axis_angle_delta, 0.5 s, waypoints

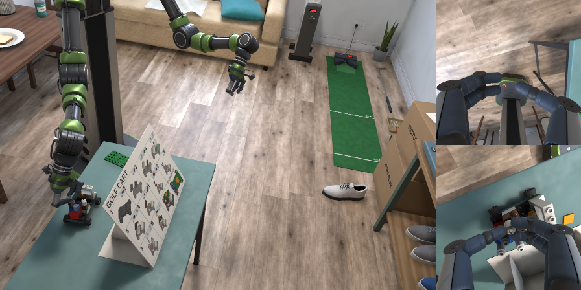R 520 -666 91, -3 11 -99, -15 98 11, 6, tips 0 -12 129, 12 12 130, -12 11 130. L 658 150 206, 0 0 -100, 5 -100 0, 20, tips 0 19 129, 12 -18 131, -12 -18 131. Base. Camera 1363 -1161 1142, -38 66 -64, 82 57 10

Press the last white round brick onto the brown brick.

right position: 0.0 0.0 -0.3; rotation: 0.69 0.71 -0.15 0.1; gripper: 0.0; thumb: 0.0 0.2 -0.1; index: 0.0 -0.2 -0.1; middle: 0.0 -0.2 -0.1
left position: 0.0 0.0 0.0; rotation: -0.82 0.57 0.00 0.1; gripper: 2.1; thumb: 0.0 0.0 0.0; index: 0.0 0.0 0.0; middle: 0.0 0.0 0.0
base: 0.0 0.0 0.0
